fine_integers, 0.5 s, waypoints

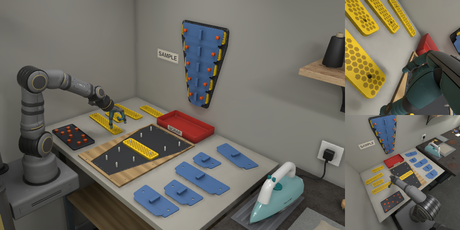R 473 7 58, 1 -12 -99, 100 -5 1, 47, tips 12 -2 104, 12 79 105, 5 37 62. Base. Camera -373 -1127 809, 66 60 -44, 69 -72 4
47302,734,5778,22101,20946,-1247,4728,1213,-167,10410,1240,7948,10498,502,3694,6184,0,0,0

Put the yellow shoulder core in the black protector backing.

48565,13569,3699,23035,21135,43,4774,1209,-154,10412,1243,7885,10495,503,3696,6196,4,16,2
